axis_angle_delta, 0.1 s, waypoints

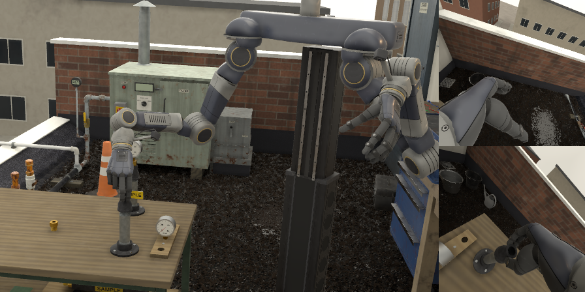R 499 -326 186, 2 -2 -100, 72 70 0, 23, tips 12 28 124, 24 66 125, 7 67 125, -10 43 56, -22 42 51. L 422 344 488, 50 -56 -66, -60 -78 20, 96, tips 15 12 123, 21 -106 124, 4 -106 125, -13 -107 122, -28 -104 102. Base. Camera 1568 770 803, -78 -55 -28, -59 81 5

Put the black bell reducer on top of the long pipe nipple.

right position: 0.1 0.1 0.1; rotation: 0.00 -0.01 -1.00 50.0; gripper: 0.8; thumb: 0.6 2.2 -0.7; index: -0.2 -1.2 -0.4; middle: -0.1 -1.2 -0.4; ring: 0.0 0.0 0.0; little: 0.1 -0.1 0.1
left position: 0.0 0.0 0.0; rotation: 0.18 -0.97 0.16 0.1
base: 0.0 0.0 0.0
